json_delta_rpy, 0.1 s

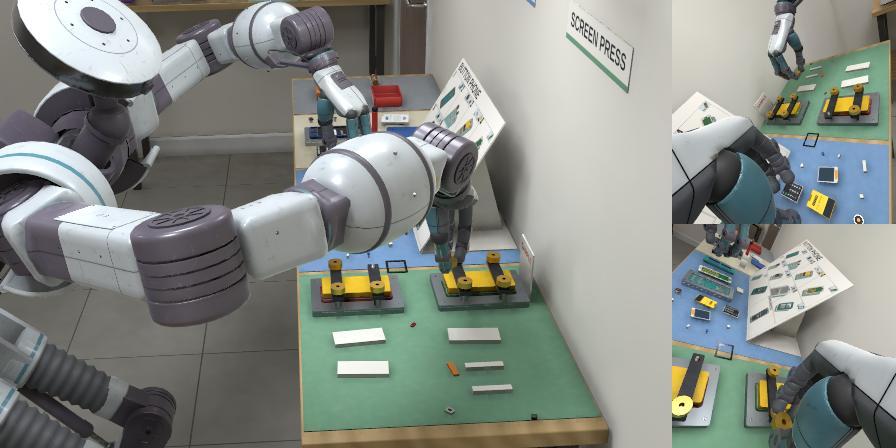R 748 -124 124, 2 -2 -100, 40 92 -1, 17, tips 22 38 153, 33 75 155, 9 75 154. L 570 240 162, -1 0 -100, -74 67 1, 30, tips 22 -33 153, 34 -83 155, 9 -83 154. Camera 593 -1417 838, -2 89 -45, 100 1 -2

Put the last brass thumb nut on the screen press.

{"right": {"position": {"x": -19.8, "y": 18.5, "z": -1.8}, "rotation": {"roll": 0.0, "pitch": 0.4, "yaw": -1.6}, "grip": 0.02}}
